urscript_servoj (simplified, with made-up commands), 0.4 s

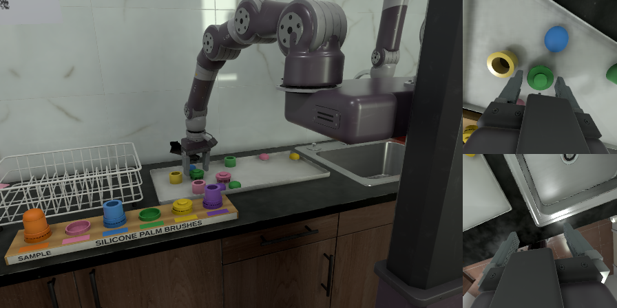R joints 12 8 54 112 -6 -1 6, 327 -245 200, 12 -3 -99, -21 -98 0, 94. L joints 14 80 12 55 0 27 0, 559 317 40, 10 2 -99, 25 -97 0, 68. Torso joints 921. Base. Camera -492 554 451, 89 -32 -31, -34 -94 -2
right: servoj([0.2113, 0.1318, 0.9381, 1.9575, -0.1011, -0.0156, 0.0994])
right: rq_move(0)
left: servoj([0.2523, 1.3918, 0.2164, 0.9577, 0.0044, 0.4691, -0.0043])
left: rq_move(72)
set_torso([0.921])
set_base([0.000, 0.000, 0.0000])

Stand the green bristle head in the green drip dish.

left: servoj([0.2536, 1.4118, 0.2119, 0.9404, 0.0032, 0.4690, -0.0032])
set_base([0.000, 0.000, 0.0001])
